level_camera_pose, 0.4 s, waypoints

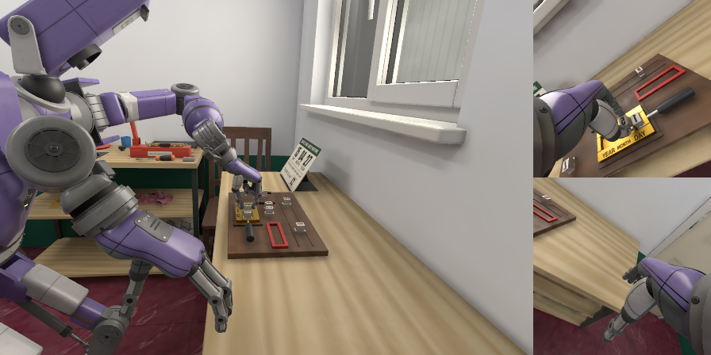R -105 264 298, 0 100 0, 100 0 6, 96, tips 15 -12 123, 21 106 124, 4 106 125, -13 107 122. L -42 309 765, 1 100 0, -99 1 -13, 8, tips 15 -30 124, 16 -62 125, 7 -44 65, -10 -42 58. Camera 372, 1 28 96, 100 -4 0
R474566325500600500600500506096t500500500i500500500m500500500r500500500 L490577441501600500401501487008t500500500i500500500m500500500r500500500

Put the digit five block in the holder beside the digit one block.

L489580441501600500401501487000t500494498i501506498
